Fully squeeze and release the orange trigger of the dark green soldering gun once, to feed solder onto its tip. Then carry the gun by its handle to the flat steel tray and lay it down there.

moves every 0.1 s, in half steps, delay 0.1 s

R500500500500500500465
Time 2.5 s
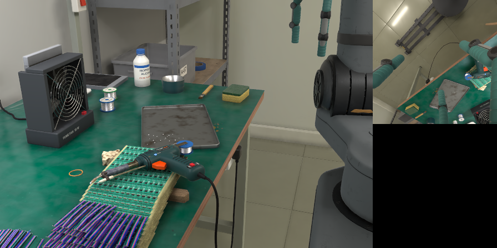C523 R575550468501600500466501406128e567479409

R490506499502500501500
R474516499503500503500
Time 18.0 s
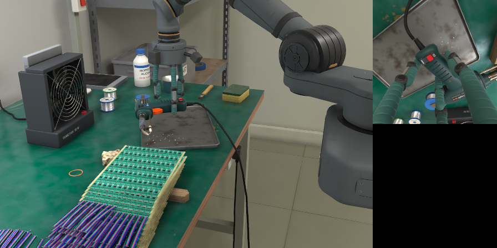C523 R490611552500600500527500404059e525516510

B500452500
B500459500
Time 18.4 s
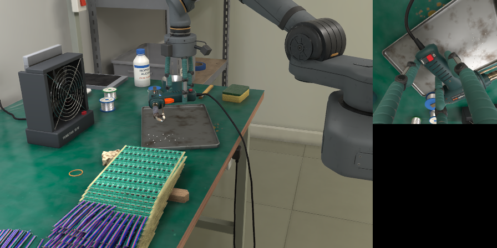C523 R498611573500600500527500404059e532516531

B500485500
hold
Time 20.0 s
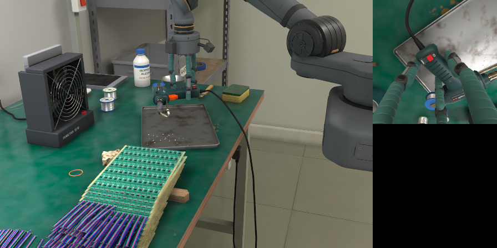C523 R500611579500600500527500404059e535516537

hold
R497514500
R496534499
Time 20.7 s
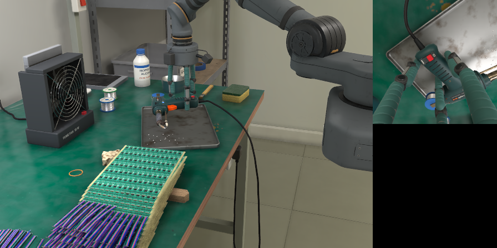C523 R499622579501600500526500404059e532522539

R500532500
R500522500
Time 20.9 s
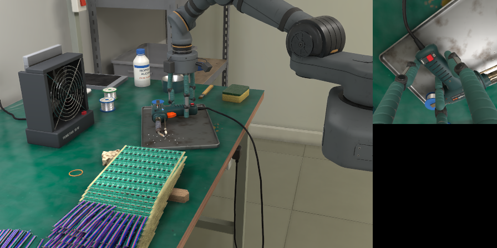C523 R498628579500600500526500403059e531525540

hold
R500506500
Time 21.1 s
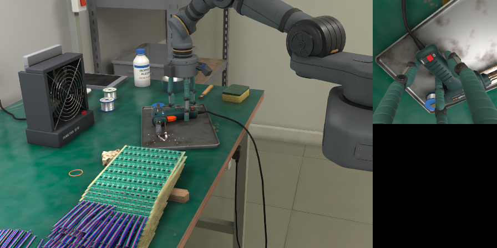C523 R498630580500600500526500403059e531527541

hold
hold
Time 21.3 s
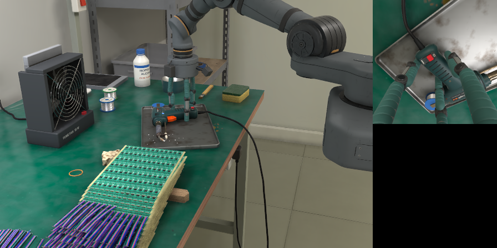C523 R498630580500600500526500403059e531527541

hold
hold
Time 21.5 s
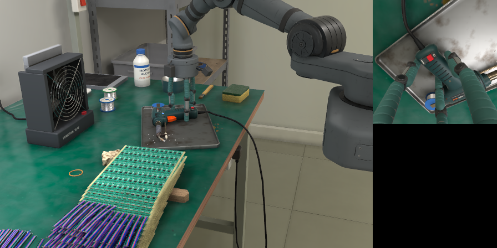C523 R498630580500600500526500403059e531527541

hold
hold
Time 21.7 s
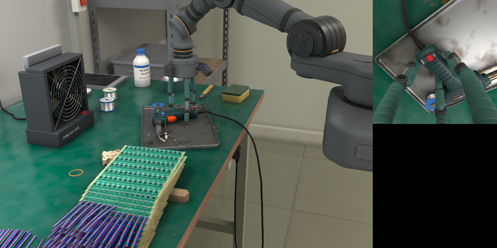C523 R498630580500600500526500403059e531527541

hold
hold
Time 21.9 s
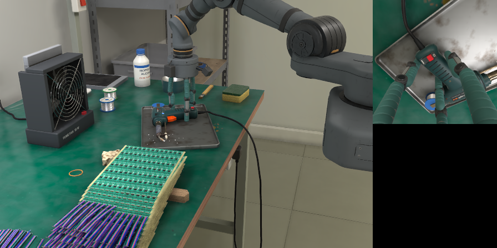C523 R498630580500600500526500403059e531527541

hold
hold
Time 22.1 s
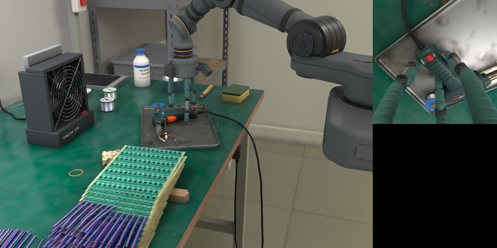C523 R498630580500600500526500403059e531527541

hold
hold
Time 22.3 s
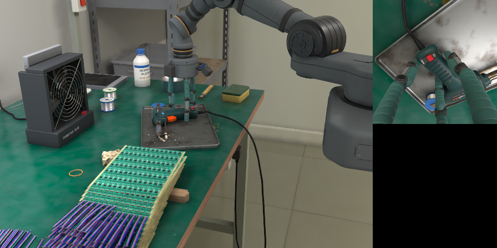C523 R498630580500600500526500403059e531527541

hold
hold
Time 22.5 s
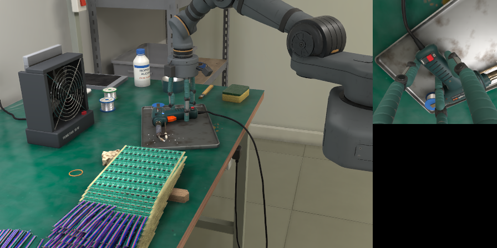C523 R498630580500600500526500403059e531527541

R500506500500500500513
R500508500
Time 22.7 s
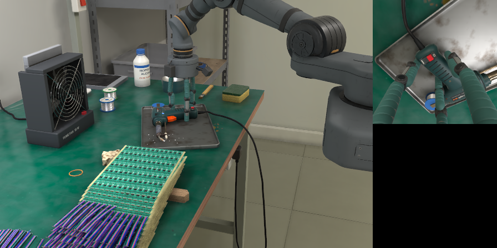C523 R499630580500600500526500403059e531527541

hold
hold
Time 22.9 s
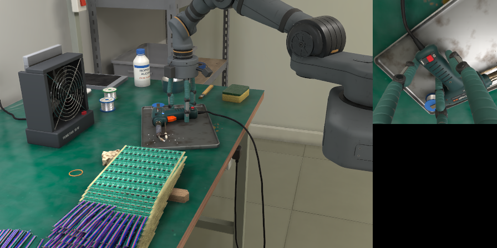C523 R498631580500600500526500403068e531527541

hold
R500488500
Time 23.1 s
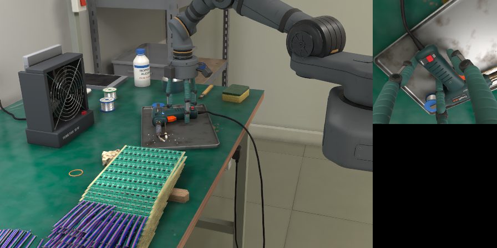C523 R498631579500600500526500403072e531527541

R500472500500500500540
R500448500500500500540
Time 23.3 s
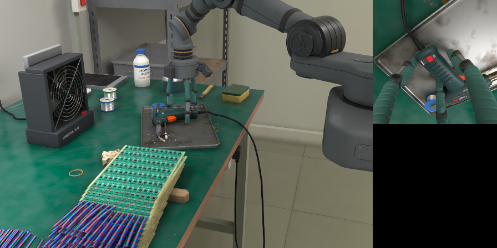C523 R498630580500600500526500403072e531527541

R500426500500500500540
R498416499498500499540
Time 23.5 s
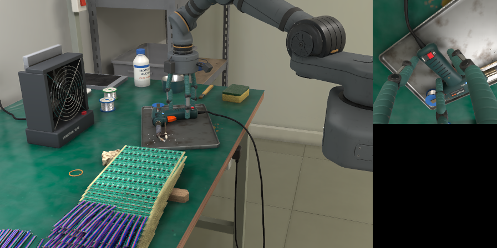C523 R498625580500600500526500403078e532523540

R498416499498500499540
R499430502500500500534
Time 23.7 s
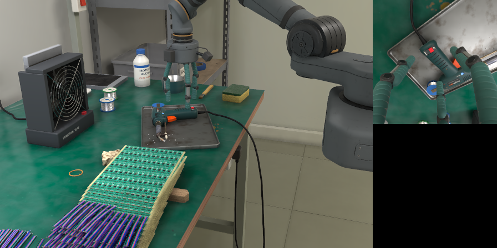C523 R498616579500600500526500403094e533519538

R502448501
R500470500
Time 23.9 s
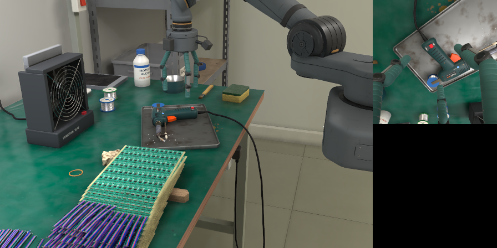C523 R498607579500600500526501403111e535515537

R500490500
hold
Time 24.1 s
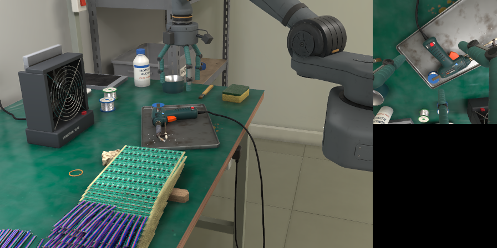C523 R498603579499600500526501403128e535514536

hold
hold
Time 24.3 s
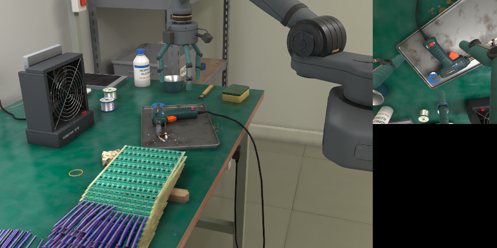C523 R498603579500600500526500403128e535514536

hold
hold
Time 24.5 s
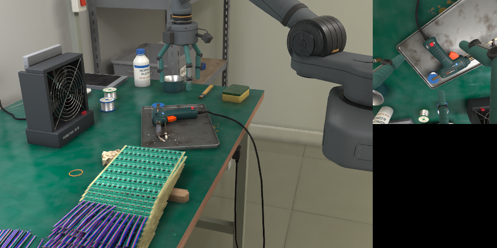C523 R498603579500600500526500403128e535514536

hold
hold
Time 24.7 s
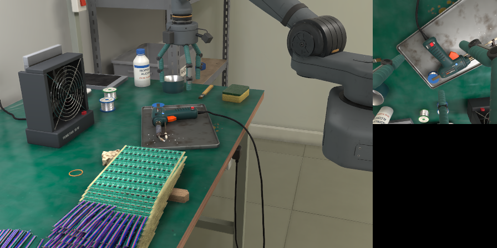C523 R498603579500600500526500403128e535514536

hold
hold
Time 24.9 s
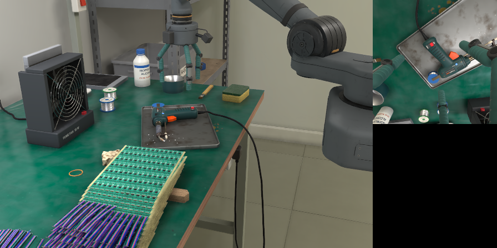C523 R498604579500600500526500403128e535514536

hold
hold
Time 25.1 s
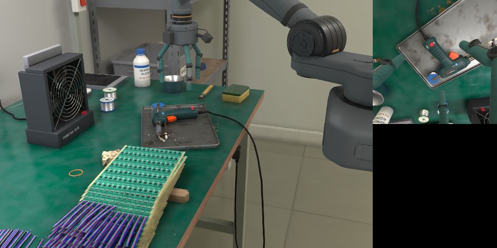C523 R498604579500600500526500403128e535514536

done
